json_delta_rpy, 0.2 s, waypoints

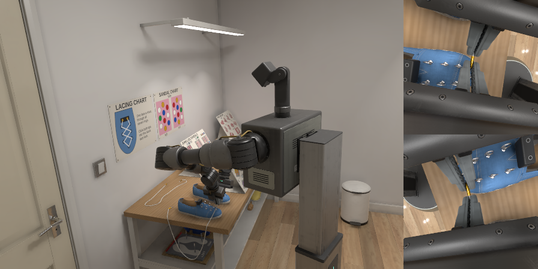R 462 -49 77, -4 38 -93, 96 26 6, 2. L 453 -13 79, 17 -40 -90, -96 -25 -7, 5. Base. Camera -529 1066 852, 68 -69 -25, -72 -69 -7

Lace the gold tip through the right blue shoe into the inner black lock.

{"right": {"position": {"x": 0.2, "y": -0.2, "z": -0.2}, "rotation": {"roll": 0.0, "pitch": 0.0, "yaw": 0.1}, "grip": 0.16}, "left": {"position": {"x": 0.1, "y": -0.1, "z": 0.3}, "grip": 0.00}}
